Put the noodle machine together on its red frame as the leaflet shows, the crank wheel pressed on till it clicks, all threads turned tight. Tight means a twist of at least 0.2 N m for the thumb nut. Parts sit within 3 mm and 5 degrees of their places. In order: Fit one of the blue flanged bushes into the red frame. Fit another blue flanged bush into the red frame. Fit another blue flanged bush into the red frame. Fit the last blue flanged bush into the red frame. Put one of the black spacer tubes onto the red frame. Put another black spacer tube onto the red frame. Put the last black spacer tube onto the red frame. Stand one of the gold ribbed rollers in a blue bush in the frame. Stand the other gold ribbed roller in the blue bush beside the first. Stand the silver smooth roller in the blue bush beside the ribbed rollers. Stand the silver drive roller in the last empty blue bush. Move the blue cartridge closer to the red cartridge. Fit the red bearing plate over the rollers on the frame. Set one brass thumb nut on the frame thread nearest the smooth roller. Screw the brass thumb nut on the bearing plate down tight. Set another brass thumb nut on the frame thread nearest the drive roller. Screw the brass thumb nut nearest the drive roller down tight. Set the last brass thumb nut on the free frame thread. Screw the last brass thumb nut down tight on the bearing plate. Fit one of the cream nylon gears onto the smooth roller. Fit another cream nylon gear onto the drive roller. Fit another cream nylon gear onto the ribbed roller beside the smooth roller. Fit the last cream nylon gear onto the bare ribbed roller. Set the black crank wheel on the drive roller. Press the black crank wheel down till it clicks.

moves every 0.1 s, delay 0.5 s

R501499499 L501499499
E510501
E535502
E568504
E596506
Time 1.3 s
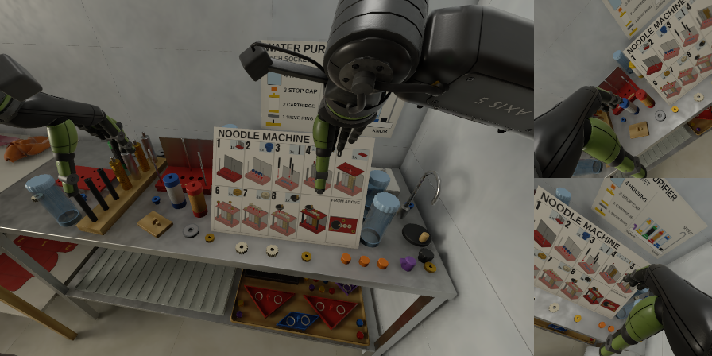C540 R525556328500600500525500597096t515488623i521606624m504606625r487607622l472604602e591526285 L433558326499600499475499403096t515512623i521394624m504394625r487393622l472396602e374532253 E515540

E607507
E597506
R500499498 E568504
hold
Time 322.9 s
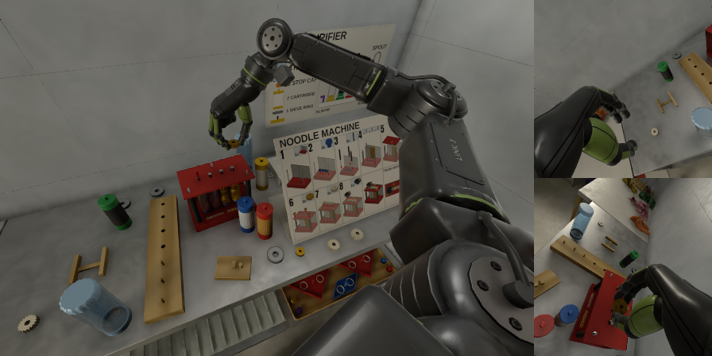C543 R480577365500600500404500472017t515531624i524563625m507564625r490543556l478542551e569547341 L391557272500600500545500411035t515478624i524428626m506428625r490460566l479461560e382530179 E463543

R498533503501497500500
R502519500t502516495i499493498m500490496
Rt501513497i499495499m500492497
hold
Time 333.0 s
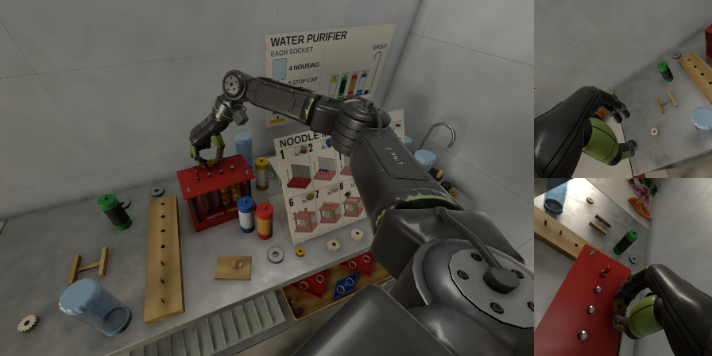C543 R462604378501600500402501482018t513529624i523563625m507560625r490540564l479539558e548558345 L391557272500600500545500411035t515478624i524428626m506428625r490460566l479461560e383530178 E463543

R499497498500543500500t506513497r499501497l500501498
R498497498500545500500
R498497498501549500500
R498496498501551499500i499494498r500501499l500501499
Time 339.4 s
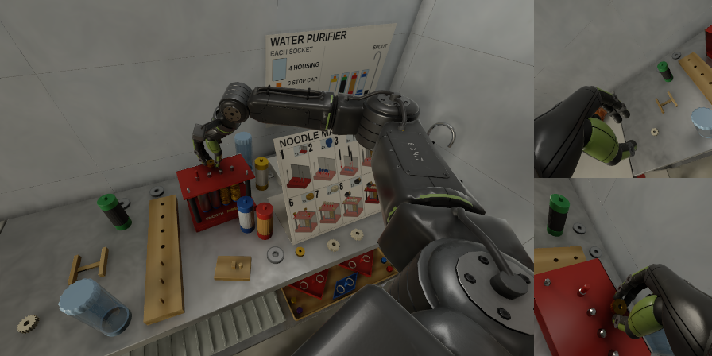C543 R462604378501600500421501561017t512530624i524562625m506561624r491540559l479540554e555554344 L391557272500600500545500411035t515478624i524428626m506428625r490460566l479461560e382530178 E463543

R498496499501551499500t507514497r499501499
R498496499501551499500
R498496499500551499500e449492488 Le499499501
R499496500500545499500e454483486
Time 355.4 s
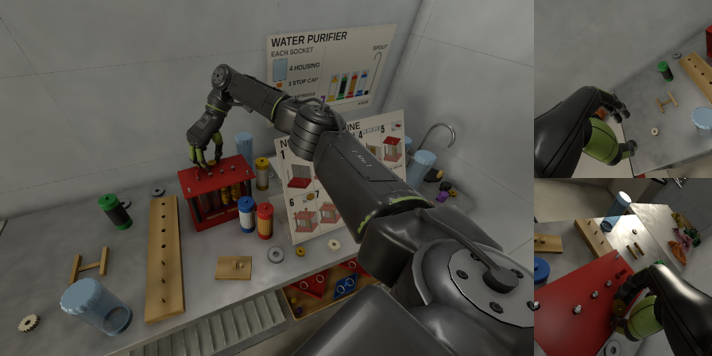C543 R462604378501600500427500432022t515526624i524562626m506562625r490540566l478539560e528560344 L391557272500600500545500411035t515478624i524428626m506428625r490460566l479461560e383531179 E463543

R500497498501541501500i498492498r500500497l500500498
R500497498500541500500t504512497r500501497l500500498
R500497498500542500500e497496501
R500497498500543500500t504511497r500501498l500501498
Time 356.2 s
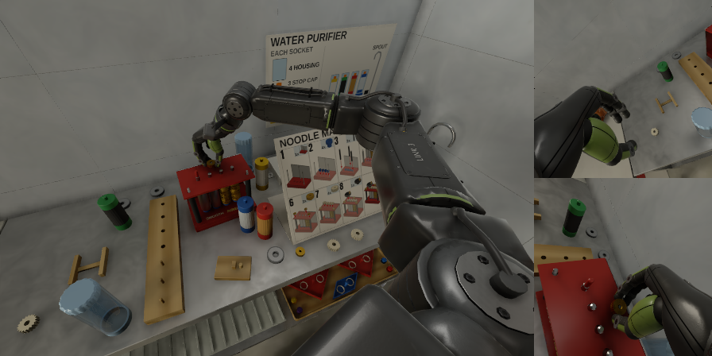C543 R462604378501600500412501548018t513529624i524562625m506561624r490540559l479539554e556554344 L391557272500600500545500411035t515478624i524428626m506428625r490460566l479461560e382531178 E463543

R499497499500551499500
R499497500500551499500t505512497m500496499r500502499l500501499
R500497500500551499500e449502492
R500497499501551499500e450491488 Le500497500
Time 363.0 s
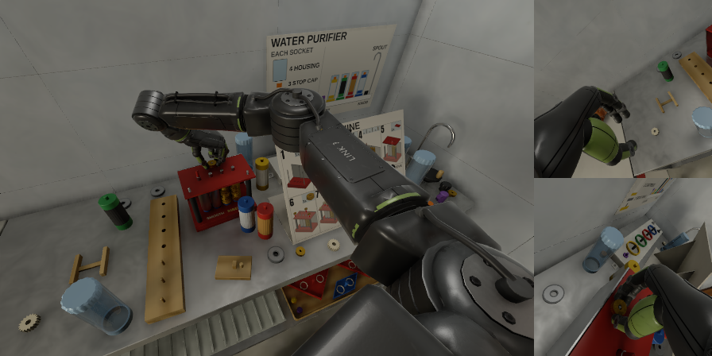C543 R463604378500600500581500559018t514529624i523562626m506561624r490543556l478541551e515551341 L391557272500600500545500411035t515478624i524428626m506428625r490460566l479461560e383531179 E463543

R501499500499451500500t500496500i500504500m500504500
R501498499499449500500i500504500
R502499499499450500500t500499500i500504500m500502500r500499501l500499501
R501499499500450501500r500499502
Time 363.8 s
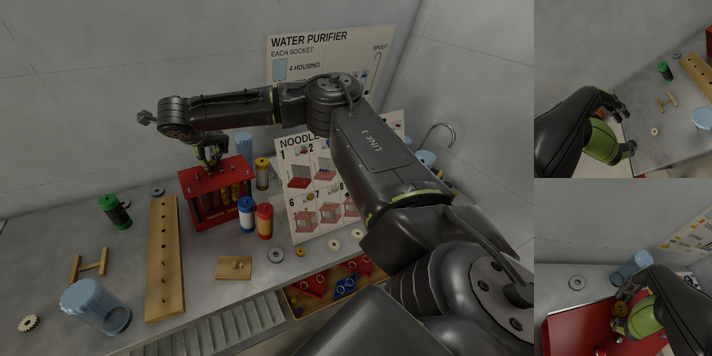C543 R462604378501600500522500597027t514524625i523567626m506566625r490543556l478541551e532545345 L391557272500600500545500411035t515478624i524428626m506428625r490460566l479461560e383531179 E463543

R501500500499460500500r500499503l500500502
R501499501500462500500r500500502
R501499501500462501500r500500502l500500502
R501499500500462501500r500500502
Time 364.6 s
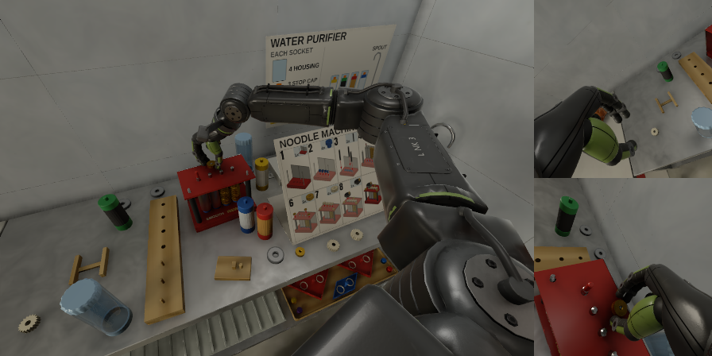C543 R462605378501600500409501542028t515525625i523569625m506568625r490540564l478539557e556551345 L391558272500600500545500411035t515478624i524428626m506428625r490460566l479461560e382531179 E463543

R500501499500459500500
R501501499501465500500
R501501499501472500500
R501501500501484499500
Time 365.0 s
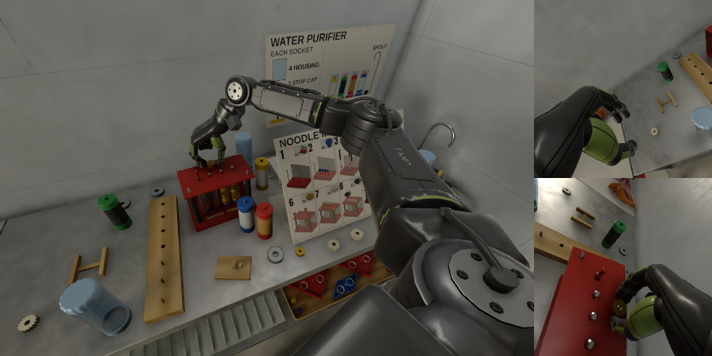C543 R462604378500600500401500485028t515525625i523569625m506568625r490540565l478539559e548559345 L391557272500600500545500411035t515478624i524428626m506428625r490460566l479461560e382531179 E463543

R502501500501495499500t497499500
hold
hold
R502501501501501499500t498504500i500497500m500496500
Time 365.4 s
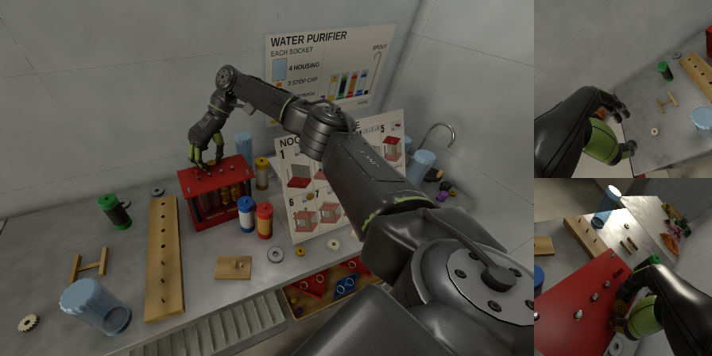C543 R462604378500600499428499431028t517526624i523569625m506568625r490540566l479539559e528560344 L391557272500600500545500411035t515478624i524428626m506428625r490460566l479461560e383530179 E463543

R501501501501502499500t499504500
R501501500501504500500t499504500i500497500m500496500
R501501500501507500500t499499500i500496500m500496500
R501501501501519499500
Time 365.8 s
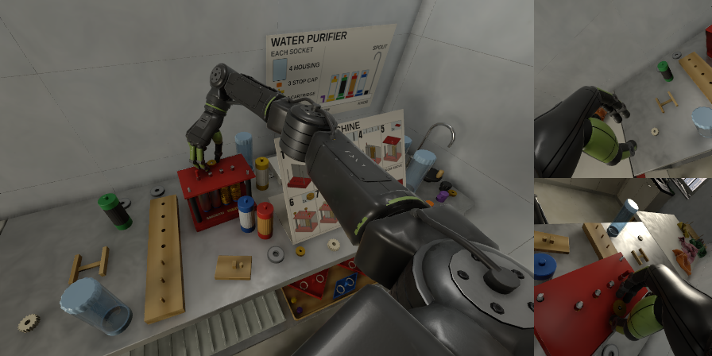C543 R462604378500600499438499422028t516526624i523569625m506568625r490540566l479539559e521558343 L391557272500600500545500411035t515478624i524428626m506428625r490460566l479461560e383530179 E463543

R501501500500532499500i500496500m500497500e546504508
R503501500500541500500t500504499i500501500m500501500
R503500500501546500500t502509498i500499499m500499499r500501499l500500499
R503500499501549500500t503513497i499496499m500496498r500500497l500500497
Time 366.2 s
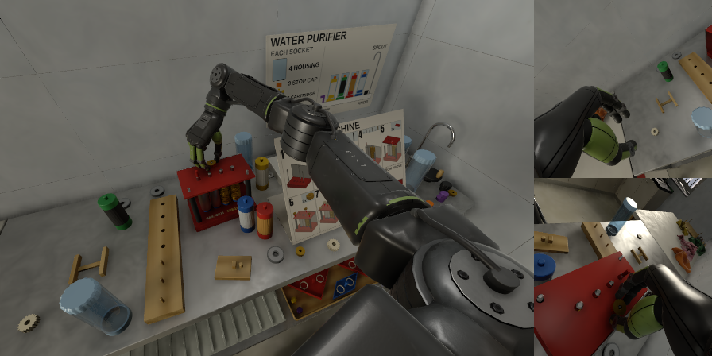C543 R462604378500600500436499423023t516528625i523566625m506564625r490540566l479539559e522559343 L391557272500600500545500411035t515478624i524428626m506428625r490460566l479461560e383530179 E463543

R501499498500547501500t503510498m500494498
R501499498500544501500t503510498i499494499r500500497l501500497
R500499498501542500500t504511498i499494498m499494498r500500497
R500499498501541500500t504511497l501501498
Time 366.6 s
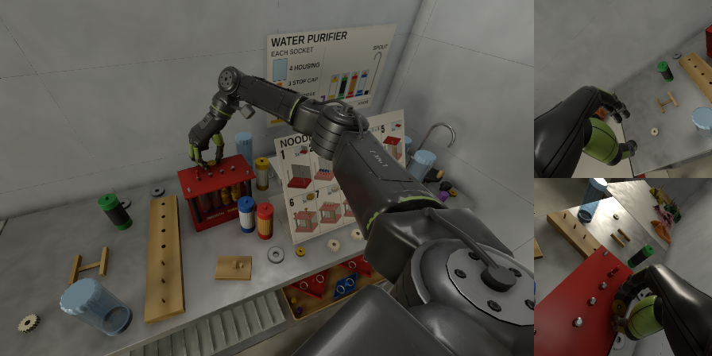C543 R462604378501600500411500454021t513527624i523563625m506561625r490540566l479539559e539560345 L391557272500600500545500411035t515478624i524428626m506428625r490460566l479461560e383531179 E463543

R500498498500542501500r500500497l500501498
R500498498500544501500
R499498498501546500500r500501497l500500498
R499498498501549500500
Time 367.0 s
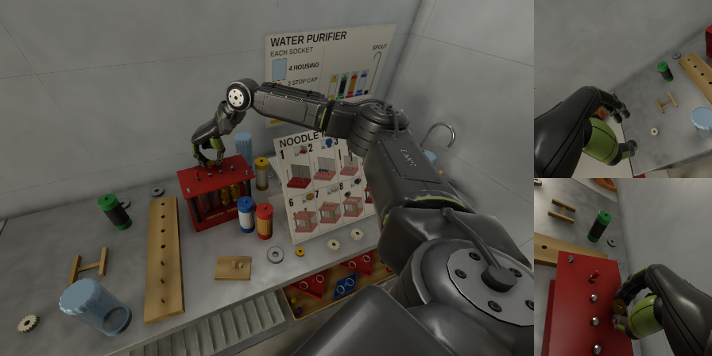C543 R462604378501600499402501521018t513530624i523563625m506561625r490540562l479539556e554559345 L391557272500600500545500411035t515478624i524428626m506428625r490460566l479461560e382531178 E463543

R499498498501551500500l500501498e461494503
R499498499501551500500
R499498499501550499500r499501499
R499497500501550499500
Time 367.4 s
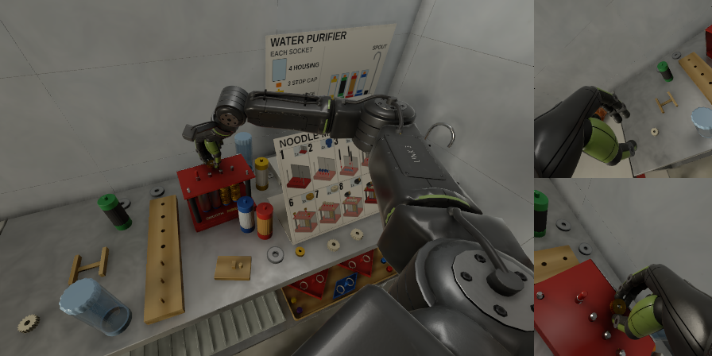C543 R462605378500600499433501574017t513530624i523563625m505560625r490540559l479540554e554556345 L391557272500600500545500411035t515478624i524428626m506428625r490460566l479461560e382531179 E463543

R499498500501551499500e451496492
R499498500502551499500t504512497r500502499l500501499e451484488 Le500500501
R500498500502544499500e458480486
R500497501502525500500
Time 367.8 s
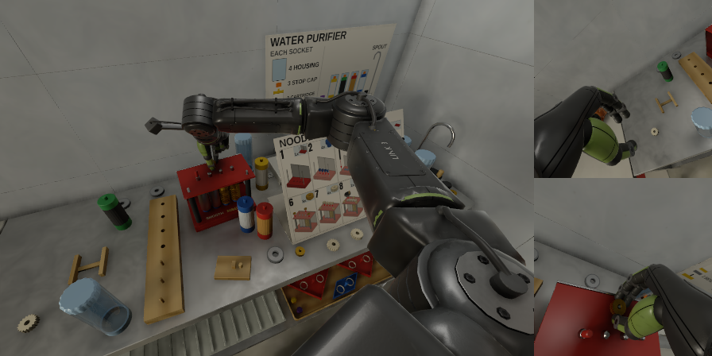C543 R463604378500600498499502600018t513529624i523563625m505560625r491541557l479541552e540555346 L391557272500600500545500411035t515478624i524428626m506428625r490460566l479461560e382530179 E463543

hold
hold
hold
R500498502502497501500t503507499i500496499m500497499
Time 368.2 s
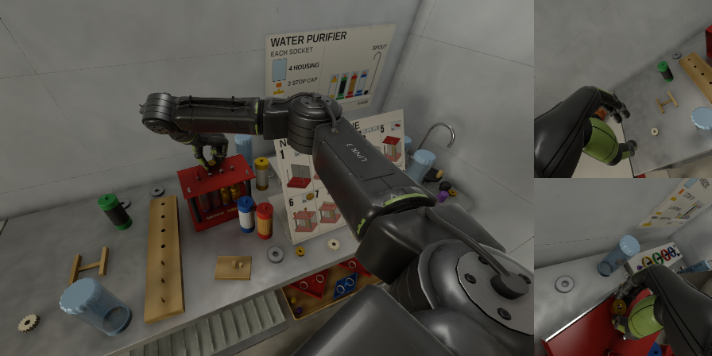C543 R463604378501600498567501574018t513529624i523562625m505560625r490542556l478541551e520553343 L391557272500600500545500411035t515478624i524428626m506428625r490460566l479461560e383530179 E463543

R500498502502491501500t500501500i500499500m500499500e506490502
R500498502501475501500t500498500i500502500m500502500
R500498502501459501500t500496500i500504500m500504500e535485509
R501499501501451501500
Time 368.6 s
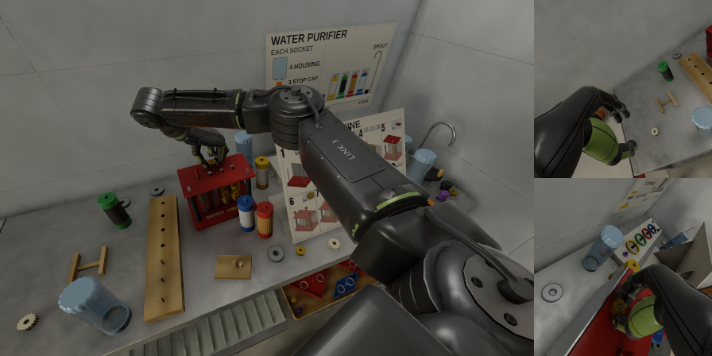C543 R463603378501600499581500558018t513530624i523563625m505561625r490543556l478542551e514549340 L391556272500600500545500411035t515478624i524428626m506428625r490460566l479461560e383530179 E463543

R501499500501449500500i500502500
R501499500501450500500i500499500
R501499500500450501500i500499500
R501499499500450501500
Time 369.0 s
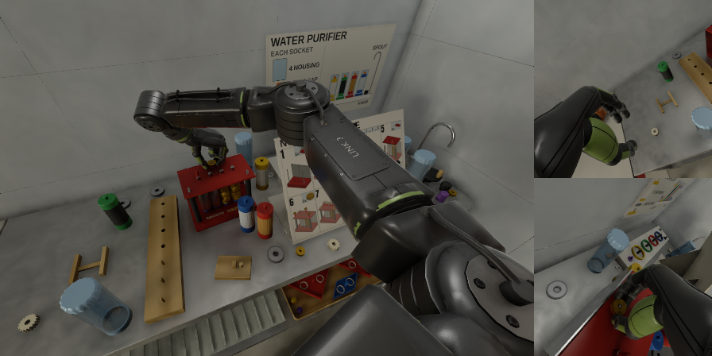C543 R463604378500600499570500571020t513528624i524564625m505562625r490543556l478542551e519547342 L391557272500600500545500411035t515478624i524428626m506428625r490460566l479461560e383530179 E463543

R501499499500450501500t501500500i500501500m500503500r500498504l500498503
R502499500500453500500m501503500r500499504l500499503
R502499501500457501500t501500500r500499503l500499502e520505498
R501500500500459501500t501500500i500501500r500500502l501499504
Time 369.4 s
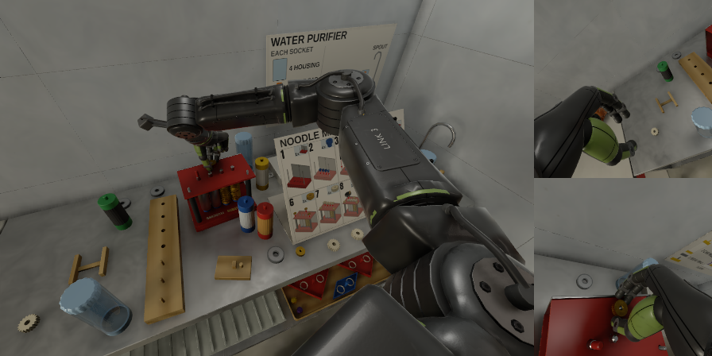C543 R462604378501600500504500600026t513525624i523567625m505565625r490543556l478542551e537545345 L391557272500600500545500411035t515478624i524428626m506428625r490460566l479461560e383530179 E463543

R501500500500461501500r500500502l501499504
R500500500500462500500r500500502l500500503
R500500500501461500500m500501500r500500502l500500502
R500499499500460500500r500500502e482526502 Le500499501
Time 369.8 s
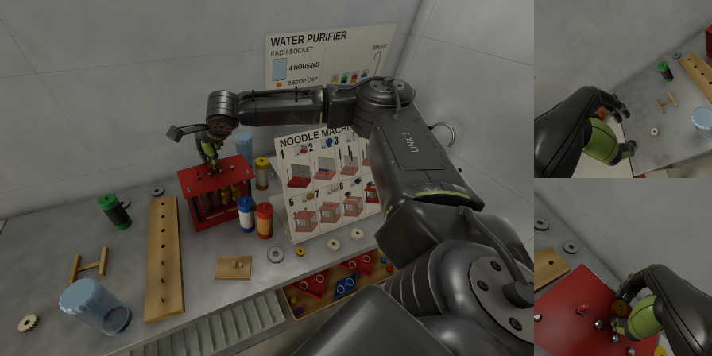C543 R462604378501600500437501577027t514525624i523567625m506567625r490542559l478541553e553548345 L391557272500600500545500411035t515478624i524428626m506428625r490460566l479461560e382530179 E463543

R501500499500457500500r500500502e470530502
R502502499500453500500l501500501
R501501499500453501500r500499502
R500501499500459500500
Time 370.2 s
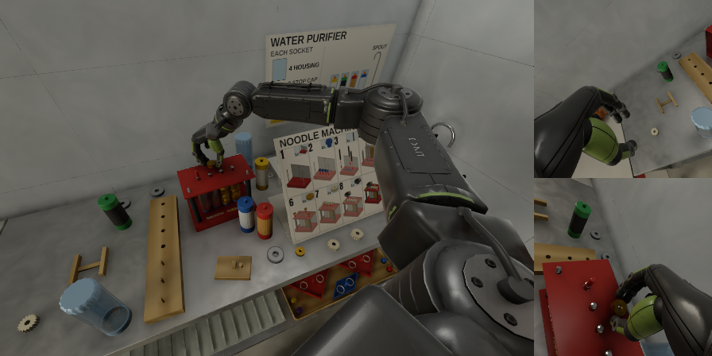C543 R462604378500600500405501530027t515525624i524568625m506567625r490542561l478540557e555551345 L391557272500600500545500411035t515478624i524428626m506428625r490460566l479461560e382531179 E463543

R500502499501464500500
R501502499501472500500
R502502500501486499500
R502502501501496499500t496499500
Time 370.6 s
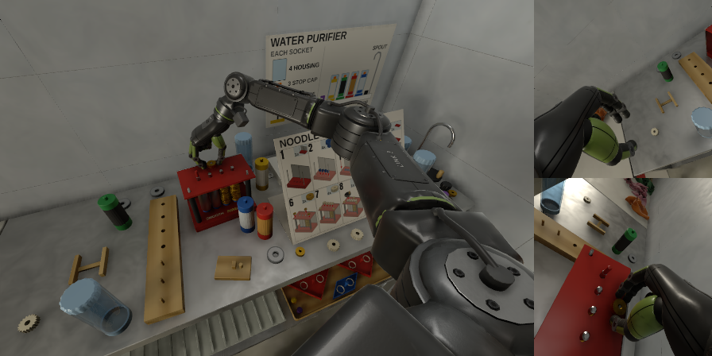C543 R462604378500600500406500467028t515526624i524568625m506568625r490542564l478540558e543561345 L391557272500600500545500411035t515478624i524428626m506428625r490460566l479461560e382531179 E463543

Rt496499501
Rt495498501
Rt498497500i500496500m500496500r500500501l500499501
R501502501501501499500
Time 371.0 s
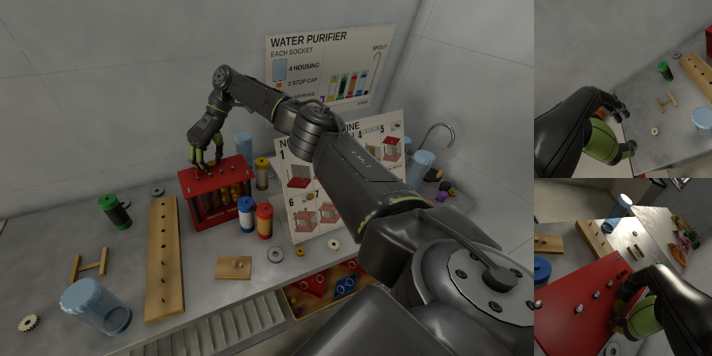C543 R462604378499600499435499424027t517526624i524568625m506568625r490541565l479540559e523559343 L391557272500600500545500411035t515478624i524428626m506428625r490460566l479461560e383531179 E463543

R501502501501503499500m500496500
R501502500501504500500i500496500m500496500
R502501501501511500500m500496500
R502501501501525499500t499501500i500501500m500499500e539504508
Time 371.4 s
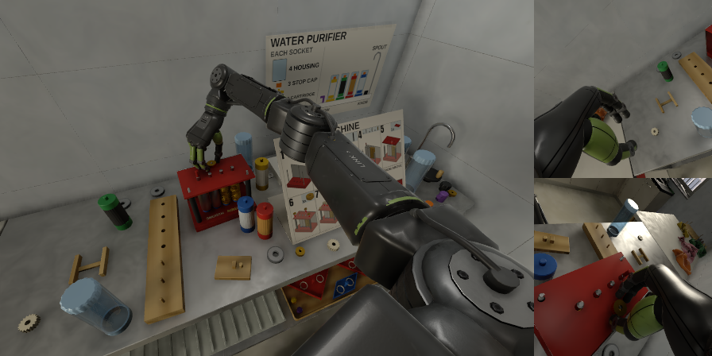C543 R462604378500600499438499422027t516526624i524568625m506568625r490541565l479540559e520559343 L391557272500600500545500411035t515478624i524428626m506428625r490460566l479461560e383531179 E463543

R503501501500536499500t500507499i500499499m500499499r500500499l500501499
R503500501500543500500t501512498i499497499m500497498r500500497l501500497
R502500500501548500500t502512498i499495499m500496498l501500497
R502500499501548500500i499494499m500494498r500500497l501500497e543492499
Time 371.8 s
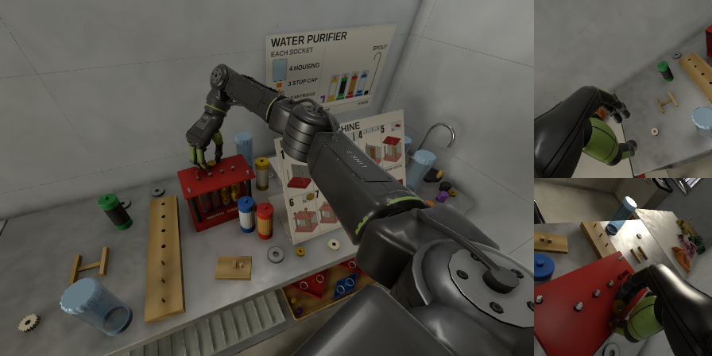C543 R462604378500600500435500424024t516524624i524563625m506563625r490541566l479539560e522559343 L391557272500600500545500411035t515478624i524428626m506428625r490460566l479461560e383531179 E463543

R501499499501544501500r500500497l501500497
R501499499500541501500r500500497
R501499499500540500500r500500497l500500498
R501499499500540500500
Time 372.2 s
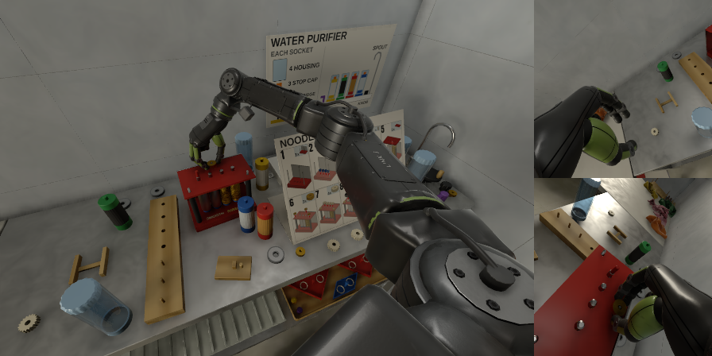C543 R462605378501600499408501460020t514527623i524563625m506562624r490541565l479539558e541561345 L391557272500600500545500411035t515478624i524428626m506428625r490460566l479461560e383531179 E463543

R501499499500542500500r500501497l500501498
R501499499500545500500
R501499499500547500500
R500499499500550500500t504510498r499501499l500501499
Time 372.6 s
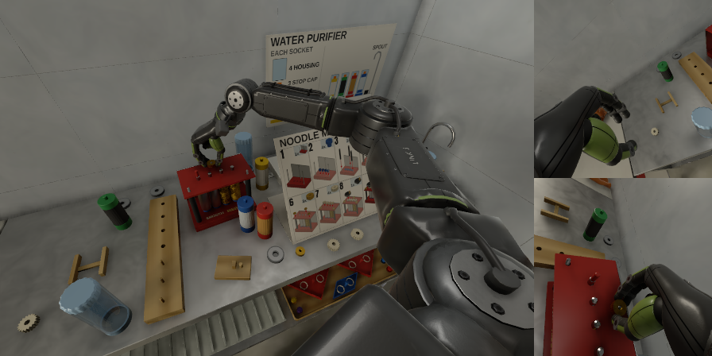C543 R462604378500600500403500526019t514528624i524562625m506561625r490540561l480539555e555557345 L391557272500600500545500411035t515478624i524428626m506428625r490460566l479461560e383530179 E463543

R500499499500551500500
R501498499500551499500
R501498499500551499500t506510498r500501499l500501499
R500498499500551499500e450500494
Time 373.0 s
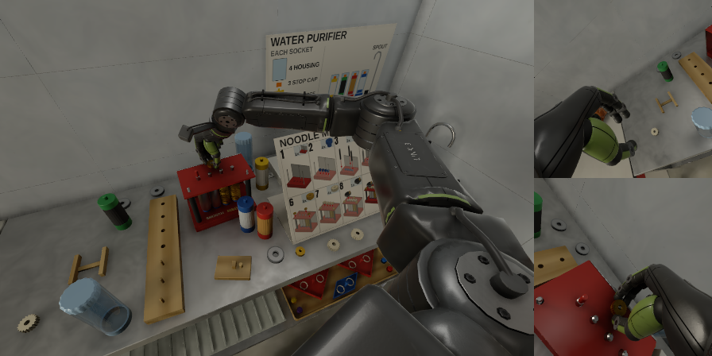C543 R462604378500600500436501577019t513528624i524562625m506561625r491541558l479540552e554554345 L391557272500600500545500411035t515478624i524428626m506428625r490460566l479461560e383530179 E463543

R500499499499551500500t508510497i499495498r500501499e450496491
R500499499499551500500e450487487 Le500498500
R499498499500539499500t511510498e460485487
R499498499500518500500
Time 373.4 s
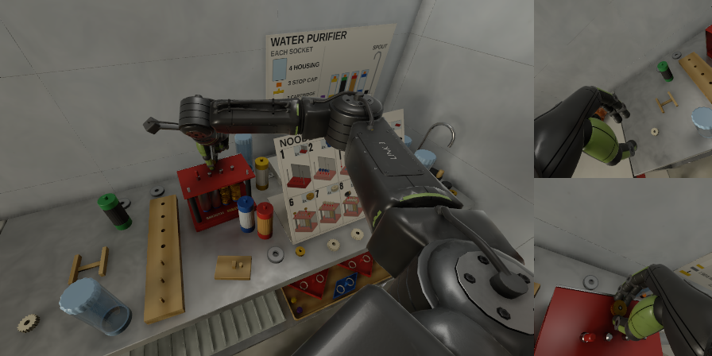C543 R463604378500600500504500600017t511529624i524561625m507560624r490542557l479541552e539555346 L391557272500600500545500411035t515478624i524428626m506428625r490460566l479461560e383530179 E463543

R500498500500505501500
hold
Li500502499
R499498500499499500500t506504499i499498499m500498499 L502488502501501500500t500489500i500512499m500511500
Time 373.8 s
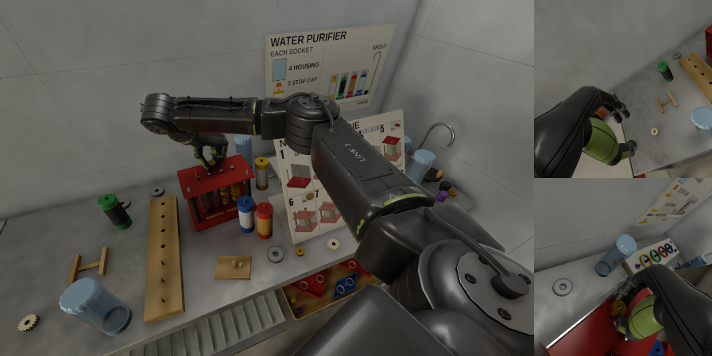C543 R463604378500600500571500571017t509529623i524560624m507560624r490543556l478542551e519553342 L391557272500600500545500411035t515478624i524428626m506428625r490460566l479461560e383530179 E463543

R499498500499496500500t500499500i500501500m500501500e500493499 L504472504503503501500i500511500
R499498501499483501500t500498500i500502500m500503500e513486503 L512468514504505501500t500499500i500499500m501500500
R500498500499465501500t500496500i500504500m500503500 L521476528504506501500t501493498i499503499m500503499r500500499l500499499
R500499500499453501500t501497500i500503500 L527492540505507501500t500497500i500503500m500503500r499500500l500499500
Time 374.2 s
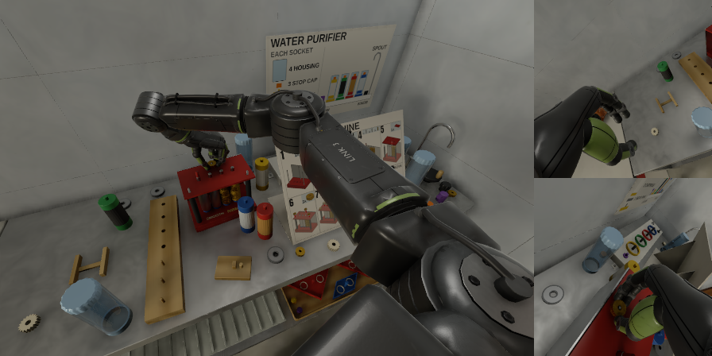C543 R463605378500600501581499559017t509529623i524561625m506560624r490543556l478542551e515551341 L391558272500600500545500411035t515478624i524428626m506428625r490460566l479461560e383530179 E463543

R501501500499450500500t500499500 L528511543505507501500t500498500i500503500m500504500r500500501
R501499500500449500500 L528520542506506501500t500501501m500500501r500500501e499493531
R501499499500449501500 L527522541506506501500t501492498i499504499m500504499r500500499l500500499e500494533
R501499498500450501500 L527522541506506501500t500501500i500499500m500501500r500500499l500501500e501496536
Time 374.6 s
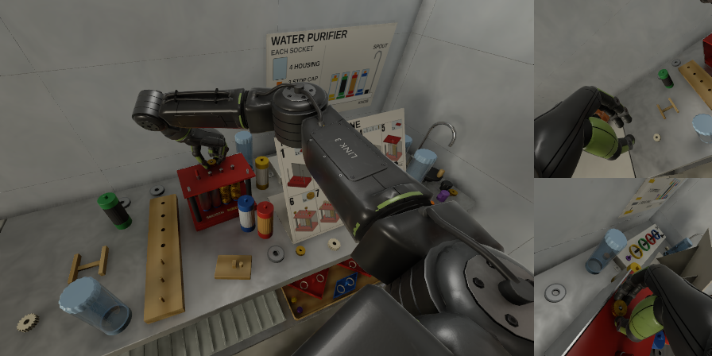C543 R463603378501600501574499567020t508528623i524563625m506563625r490543556l478542551e517548342 L393548275499600504542504409018t515470624i524437625m506436625r490460566l479461560e384526182 E463543

R501499499500450501500 L527523542506507501500t501492498i500504499m500505498r500500498l500500499
R501499499500452501500 L526522539506506501500t500503501i501498501m500499500r500500501l501500500
R501499500500455500500t503500500i500501500m500503500r500498503l500499501 L523520536505505500500t501493498i500503499m500503499r500500499l501500499
R500499500500458500500t504500501i500502501r500497503l501497503 L521519534505505500500t499504502i500499501m500498502
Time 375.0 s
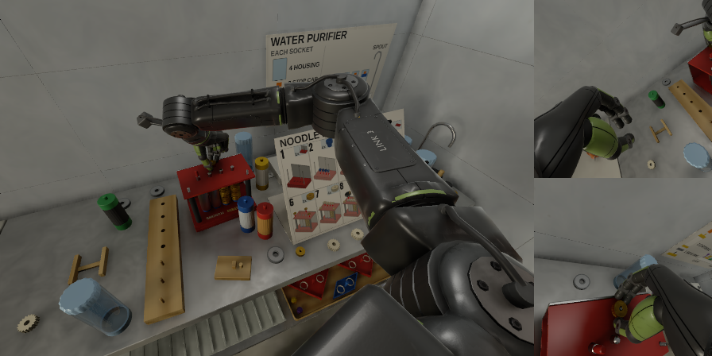C543 R462604378501600500511500599025t509525623i524565625m506565625r490543556l478542551e535546345 L403551292498599511533511406014t515468624i524439625m506438625r490460566l479460560e383521195 E463543

R500499499500460501500t504500501r500499506l501498505 L520517532505505501500m500498501r500500501l500500501e506505533
R500500499500462501500t503500501r500500504 L520517530505505501500l500500501e508505532
R501500499500471500500i500501500r500500503l500500503 L521517532505505501500t500502500r500500501
R500500499500485500500r500500502 L523520536505506501500
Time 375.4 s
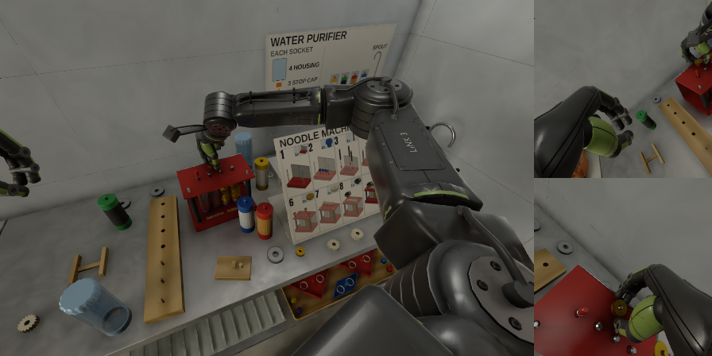C543 R462604378500600500441500581025t509526623i524565625m507565625r490543556l478542551e552548345 L414561311498598518523518404006t516463623i524441625m506442624r490460565l478461559e384521211 E463543

R500500499l500500501 L525522540506506501500
L525522541506506500500e515519539
L525522541506506500500e518521539
Rt499499500 L525522540506506501500e520524538
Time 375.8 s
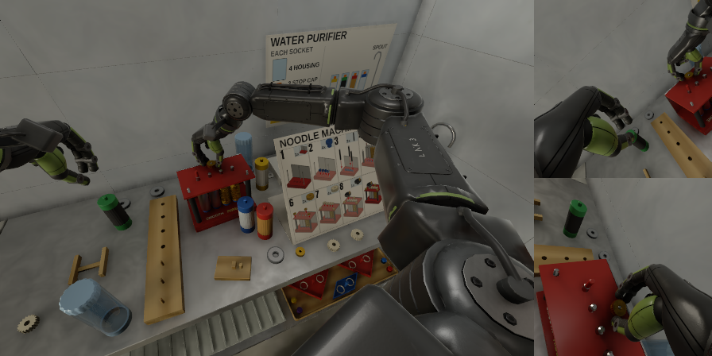C543 R462604378500600500406500534027t513526624i524567626m507567625r490541561l479539555e556551344 L423569325499597525516525404011t515466625i524440626m506440625r490460566l479461559e386523225 E463543

L525523539506506501500e521526535
Rt498499500 L524524539506506501500e524527534
L519527531505506501500e519529525
L511529518505505501500e510530514
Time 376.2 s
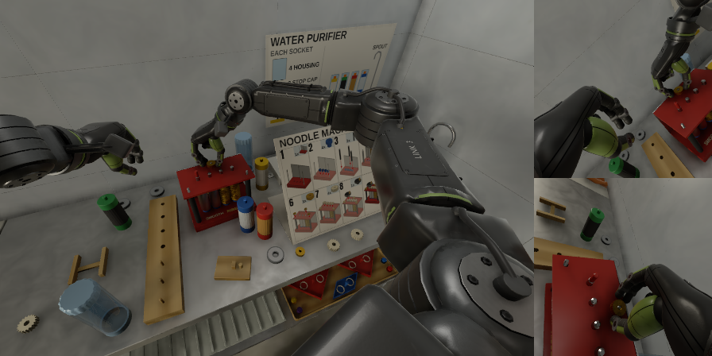C543 R462604378500600500402500521027t514526624i524568625m507567625r490541563l478539557e555553344 L434578343500595532507531405012t515467624i524440626m506439625r490460566l479461560e391530241 E463543

L503524506
L499511500
hold
hold
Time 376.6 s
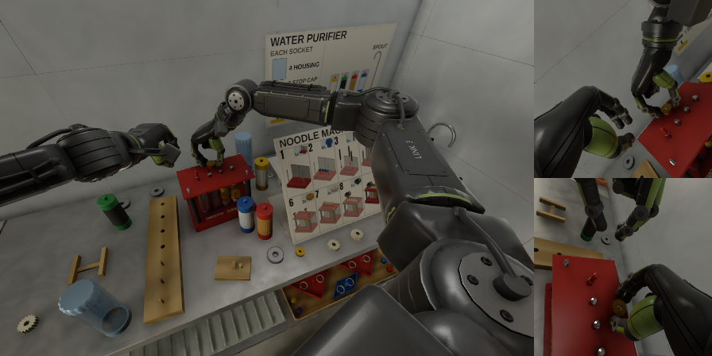C544 R462604378500600500402500521027t514526624i524568625m507567625r490541563l478539557e555553344 L445589361502592538497538408012t515467624i524440626m506439625r490460566l479461560e400540256 E463543

hold
hold
hold
L498498498
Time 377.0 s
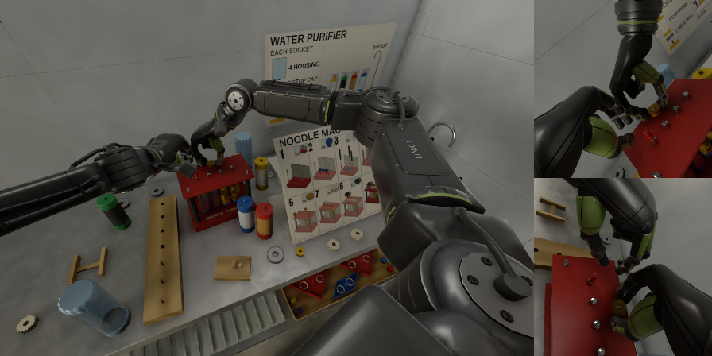C544 R462604378500600500402500521028t514525624i524568625m507567625r490541563l478539557e555553344 L448598366503591542493542410012t515467624i524440626m506439625r490460566l479461560e403549260 E463543

L497498498
hold
L500499498
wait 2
L498506496
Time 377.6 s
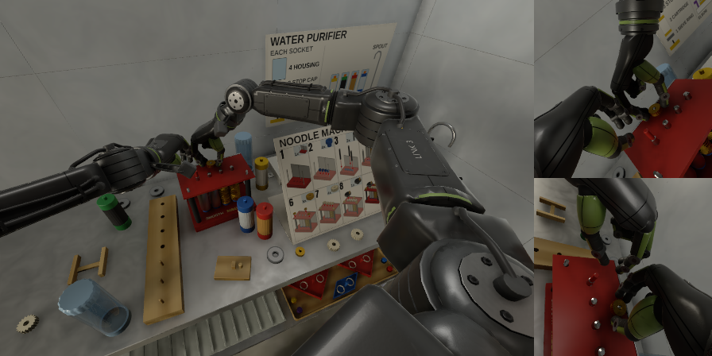C544 R462604378500600500402500521027t513526624i524568625m507567625r490541563l478539557e555553344 L447598366503591542493542410012t515467624i524440626m506439625r490460566l479461560e403549260 E463543

L496515493
L496517493
Rt499498500 L498513496
L500509498
L500508499
L500510499
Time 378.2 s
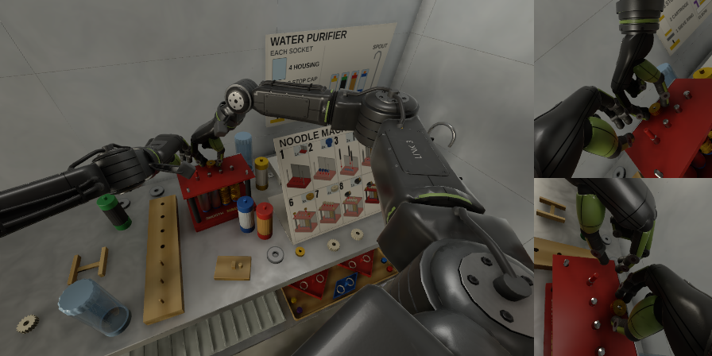C544 R462604378500600500402500521027t513526624i524568625m507567625r490541563l478539557e555553344 L447599365503591542493542410012t515467624i524440626m506439625r490460566l479461560e402549260 E463543

Rt500499500 L500512500t500504502
Lt500506502
Lt500508503
Rt501500500 L500511502t500510503
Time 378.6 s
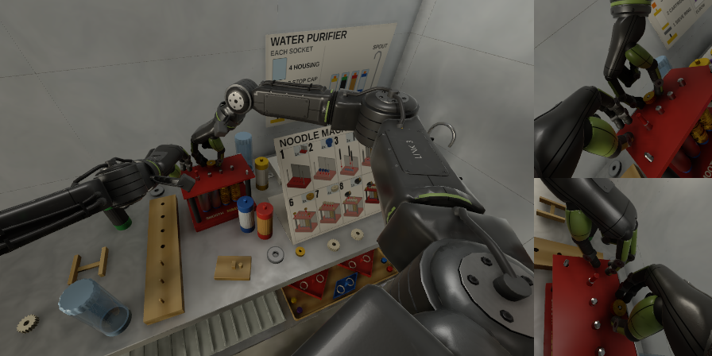C543 R462604378500600500402500521028t513525624i524568625m507567625r490541563l478539557e555553345 L446604364504590542493543410010t515465624i524440626m506439625r490460566l479461560e401554259 E463543

Lt501511503
Rt502503500i500496500m500497501r500500503l501500503 Lt501512503
R501500500500501500500t502505500i500495500m500496500 Lt501513503
R502501501500502500500i500495500m500495500 Lt501514504
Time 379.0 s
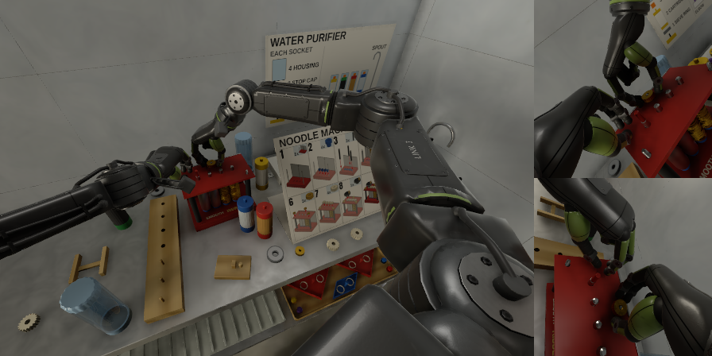C543 R462604378500600500402500521029t513524624i524568625m507567625r490541563l478539557e554553346 L446605364504590543493543410006t515461623i524440626m506439625r490460566l479461560e401556260 E463543

R502501501500502500500t501504500i500495500m500495500 Lt501515504
R501501501500502500500t501504500i500499500m499500500 Lt501515504
R501501501500504500500t501501500i499497499m500498499 Lt500516503
R502501501500507500500t501512497i498493498m500493497r500500498l500500498 Lt500517503
R502501501500512500500t503521493i498487496m500488495r500500497 Lt500518503
